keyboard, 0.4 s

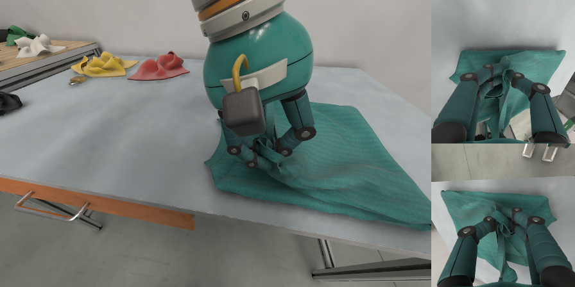R 72 152 126, 35 93 -7, -92 36 16, 0, tips 0 -9 145, 12 4 146, -12 5 146. L 113 148 349, 36 93 -7, 92 -37 -15, 0, tips 0 12 146, 12 -6 146, -12 -6 146. Base. Head 26 46. Camera 398, 0 72 70, 100 0 0

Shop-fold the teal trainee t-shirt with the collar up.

R> a21 f22 w4 l1 L> a21 f22 w4 l2 x1
